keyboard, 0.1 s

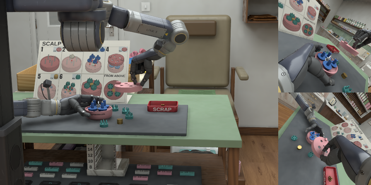R -4 331 1684, -15 99 8, -90 -17 41, 3, tips 15 34 124, 16 60 125, 7 45 63, -10 43 56, -22 42 51. L -172 434 1706, 94 26 -23, -28 18 -94, 96, tips 15 21 118, 21 -115 119, 4 -115 120, -12 -116 116, -28 -111 97. Base. Camera 485, 0 22 98, 100 1 0

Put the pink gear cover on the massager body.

R> a17 r3 w2 q2 x3
